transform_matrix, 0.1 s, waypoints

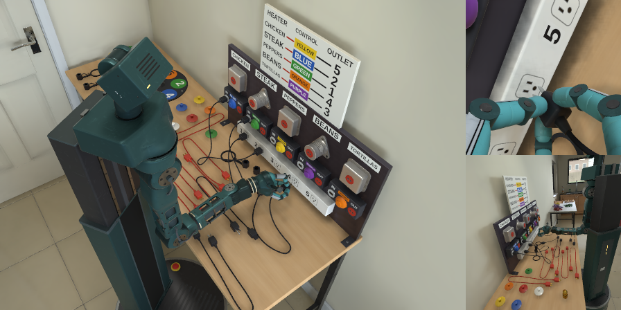R 366 409 87, 60 60 -53, -35 -39 -85, 15, tips 0 -5 147, 17 10 150, -19 11 151. Base. Camera 528 -570 1308, -25 63 -73, 92 38 1
matrix: 0.717 -0.354 0.600 0.366 -0.697 -0.388 0.603 0.409 0.019 -0.851 -0.525 0.087; gripper: 0.015; thumb: 0.000 -0.005 0.147; index: 0.017 0.010 0.150; middle: -0.019 0.011 0.151
base: 0.000 0.000 0.000

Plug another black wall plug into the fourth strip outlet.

matrix: 0.767 -0.311 0.561 0.370 -0.641 -0.399 0.655 0.418 0.020 -0.862 -0.506 0.088; gripper: 0.000; thumb: 0.000 -0.001 0.145; index: -0.011 0.000 0.133; middle: 0.012 -0.001 0.131
